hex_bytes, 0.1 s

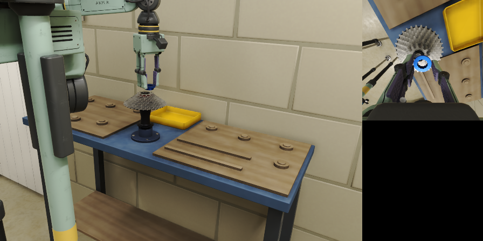R -95 226 966, 0 100 0, 79 0 61, 38. Base. Camera 424, 1 35 94, 100 -3 0

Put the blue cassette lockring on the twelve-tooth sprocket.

8197EA8227EF7FB705C0C800800800
